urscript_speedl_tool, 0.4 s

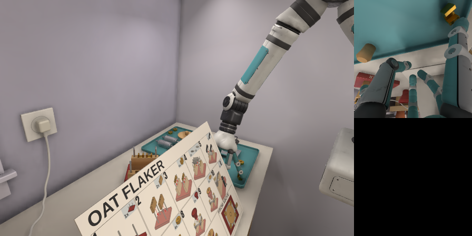R 151 426 591, -26 92 -31, -13 -35 -93, 22, tips 0 -19 146, 108 -35 133, 11 16 147, -11 15 146, -112 -36 130. Base. Camera 1259, 1 36 93, 100 -4 0

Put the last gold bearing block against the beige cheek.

speedl(in_tool([-0.005, -0.022, -0.009, 0.00, 0.00, 0.00]), a=5)
rq_move(219)
set_thumb([0.000, 0.000, 0.000])
set_index([0.000, 0.000, 0.000])
set_middle([0.000, 0.000, 0.000])
set_ring([0.000, 0.000, 0.000])
set_little([0.000, 0.000, 0.000])
set_base([0.000, 0.000, 0.000])
